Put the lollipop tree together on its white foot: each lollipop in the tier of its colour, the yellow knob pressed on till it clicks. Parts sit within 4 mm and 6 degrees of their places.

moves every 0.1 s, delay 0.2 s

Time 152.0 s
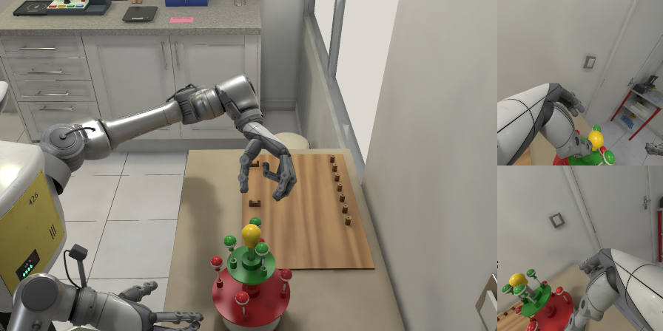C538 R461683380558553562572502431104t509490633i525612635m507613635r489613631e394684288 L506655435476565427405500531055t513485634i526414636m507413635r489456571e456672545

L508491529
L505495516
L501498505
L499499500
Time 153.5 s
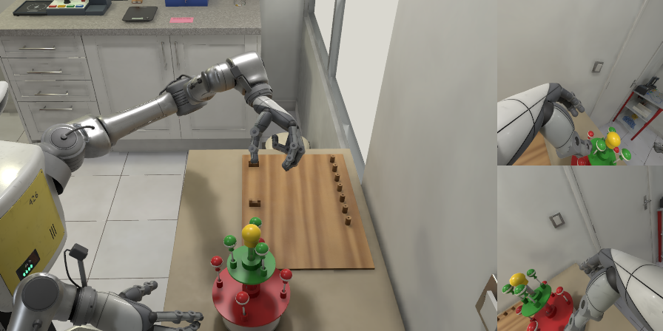C538 R461683380558553562572502431104t509490633i525612635m507613635r489613631e394684288 L510652447476565428405500531055t513485634i526414636m507413635r489456571e452670551

hold
hold
hold
hold
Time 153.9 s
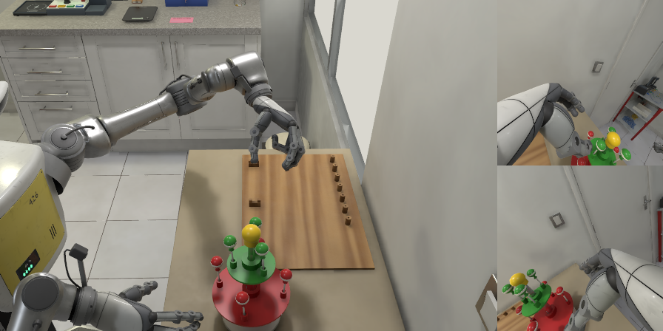C538 R461683380558553562572502431104t509490633i525612635m507613635r489613631e394684288 L510652447476565428405500531055t513485634i526414636m507413635r489456571e452670551

done
